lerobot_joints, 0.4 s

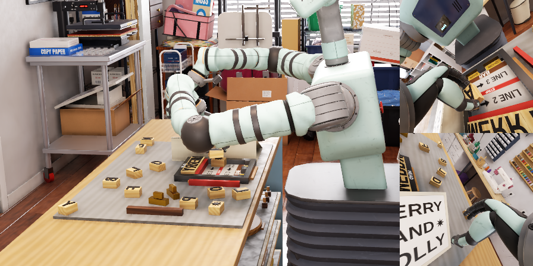R joints 73 74 -51 112 98 -74 48, 539 -205 119, 0 0 -100, 87 50 0, 53, tips 13 7 105, 18 72 106, 3 72 106. L joints 84 25 -56 86 155 -123 -38, 399 -22 74, -1 0 -100, 94 33 0, 35, tips 13 -13 105, 17 -61 105, 4 -61 106. Torso joints 198. Base. Camera 43 1784 617, 21 -94 -26, -98 -21 -3
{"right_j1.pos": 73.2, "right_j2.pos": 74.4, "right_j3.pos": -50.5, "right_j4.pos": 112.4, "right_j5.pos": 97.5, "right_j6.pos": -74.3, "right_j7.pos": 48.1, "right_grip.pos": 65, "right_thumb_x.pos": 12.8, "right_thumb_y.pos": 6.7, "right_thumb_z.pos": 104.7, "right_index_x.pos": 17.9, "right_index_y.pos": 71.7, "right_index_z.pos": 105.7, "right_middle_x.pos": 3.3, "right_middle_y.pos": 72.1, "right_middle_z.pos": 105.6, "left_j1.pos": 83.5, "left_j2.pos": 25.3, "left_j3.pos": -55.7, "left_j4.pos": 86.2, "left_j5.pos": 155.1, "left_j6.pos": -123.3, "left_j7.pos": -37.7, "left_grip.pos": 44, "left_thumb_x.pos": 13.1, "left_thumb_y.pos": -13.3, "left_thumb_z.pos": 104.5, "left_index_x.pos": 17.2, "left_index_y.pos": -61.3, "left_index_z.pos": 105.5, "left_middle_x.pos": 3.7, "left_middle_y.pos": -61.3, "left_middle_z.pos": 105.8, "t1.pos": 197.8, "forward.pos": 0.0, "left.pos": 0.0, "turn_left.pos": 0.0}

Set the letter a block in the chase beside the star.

{"right_j1.pos": 73.2, "right_j2.pos": 74.4, "right_j3.pos": -50.5, "right_j4.pos": 112.4, "right_j5.pos": 97.5, "right_j6.pos": -74.3, "right_j7.pos": 48.1, "right_grip.pos": 66, "right_thumb_x.pos": 12.8, "right_thumb_y.pos": 6.8, "right_thumb_z.pos": 104.7, "right_index_x.pos": 17.8, "right_index_y.pos": 71.9, "right_index_z.pos": 105.7, "right_middle_x.pos": 3.3, "right_middle_y.pos": 72.3, "right_middle_z.pos": 105.7, "left_j1.pos": 90.8, "left_j2.pos": 23.4, "left_j3.pos": -65.6, "left_j4.pos": 80.9, "left_j5.pos": 163.6, "left_j6.pos": -128.5, "left_j7.pos": -53.0, "left_grip.pos": 25, "left_thumb_x.pos": 13.0, "left_thumb_y.pos": -25.1, "left_thumb_z.pos": 102.7, "left_index_x.pos": 17.0, "left_index_y.pos": -53.8, "left_index_z.pos": 104.2, "left_middle_x.pos": 3.8, "left_middle_y.pos": -56.0, "left_middle_z.pos": 104.5, "t1.pos": 198.0, "forward.pos": 0.0, "left.pos": 0.0, "turn_left.pos": 0.0}
